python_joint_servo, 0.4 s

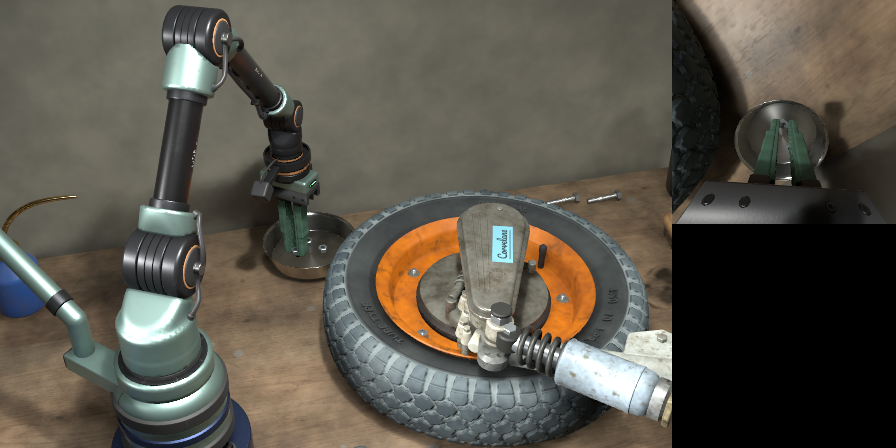R joints -16 31 110 40 11, 387 110 54, 0 0 -100, -8 100 0, 12. Camera -546 -686 971, 64 49 -58, 58 -82 -6
arm.servo_j([-0.278, 0.534, 1.919, 0.689, 0.198])
arm.gripper.move(0.012)

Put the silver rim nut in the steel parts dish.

arm.servo_j([-0.273, 0.607, 1.909, 0.625, 0.193])
arm.gripper.move(0.008)
